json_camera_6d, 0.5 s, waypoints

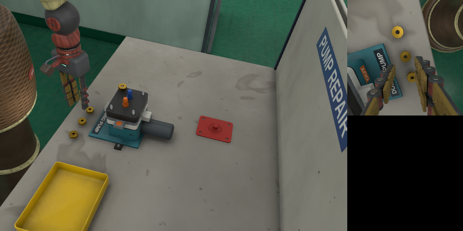R -300 -47 897, -9 70 70, -88 -40 28, 34. Camera 737, 10 -70 -71
{"arm": {"position": [-0.300, -0.047, 0.897], "rotation": [-0.475, 0.590, -0.653, -0.875, -0.395, 0.279], "gripper": 0.034}}

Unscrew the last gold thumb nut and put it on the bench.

{"arm": {"position": [-0.254, -0.103, 0.861], "rotation": [-0.765, 0.402, -0.503, -0.637, -0.590, 0.496], "gripper": 0.034}}
